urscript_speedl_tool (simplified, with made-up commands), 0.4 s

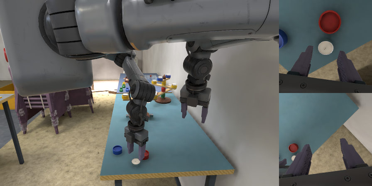R 212 282 553, 14 97 22, 86 0 -52, 62. L -10 477 578, 0 100 0, 76 0 -65, 53. Base. Camera 1336, 0 33 95, 100 -1 0

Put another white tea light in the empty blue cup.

right: speedl(in_tool([0.000, 0.000, 0.000, 0.00, 0.00, 0.00]), a=5)
right: rq_move(87)
left: speedl(in_tool([0.000, 0.001, 0.040, 0.00, 0.00, 0.00]), a=5)
left: rq_move(111)
set_base([0.000, 0.000, 0.000])
